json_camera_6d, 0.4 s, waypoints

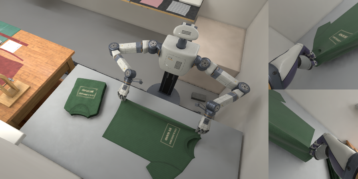R -83 80 1376, -13 68 72, -40 63 -67, 0, tips 15 37 125, 22 50 126, 6 50 126, -12 47 121, -27 49 109. L 475 310 1250, -12 68 73, 42 -63 66, 0, tips 16 -37 125, 22 -52 126, 2 -50 126, -12 -47 121, -28 -48 109. Base. Camera 1299, 4 -54 -84
{"right": {"position": [-0.083, 0.080, 1.376], "rotation": [0.906, 0.375, -0.196, -0.404, 0.628, -0.665], "gripper": 0.000, "thumb": [0.015, 0.037, 0.125], "index": [0.022, 0.050, 0.126], "middle": [0.006, 0.050, 0.126], "ring": [-0.012, 0.047, 0.121], "little": [-0.027, 0.049, 0.109]}, "left": {"position": [0.475, 0.310, 1.250], "rotation": [-0.900, -0.384, 0.208, 0.420, -0.628, 0.655], "gripper": 0.000, "thumb": [0.016, -0.037, 0.125], "index": [0.022, -0.052, 0.126], "middle": [0.002, -0.050, 0.126], "ring": [-0.012, -0.047, 0.121], "little": [-0.028, -0.048, 0.109]}, "base": [0.000, 0.000, 0.000]}

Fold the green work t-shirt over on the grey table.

{"right": {"position": [-0.070, 0.069, 1.417], "rotation": [0.906, 0.375, -0.197, -0.400, 0.602, -0.691], "gripper": 0.000, "thumb": [0.021, 0.079, 0.100], "index": [0.018, 0.026, 0.113], "middle": [0.005, 0.036, 0.119], "ring": [-0.012, 0.047, 0.122], "little": [-0.027, 0.049, 0.109]}, "left": {"position": [0.489, 0.298, 1.291], "rotation": [-0.900, -0.383, 0.206, 0.413, -0.603, 0.682], "gripper": 0.000, "thumb": [0.022, -0.081, 0.100], "index": [0.018, -0.025, 0.112], "middle": [0.005, -0.038, 0.119], "ring": [-0.012, -0.047, 0.122], "little": [-0.027, -0.049, 0.109]}, "base": [0.000, 0.000, 0.000]}
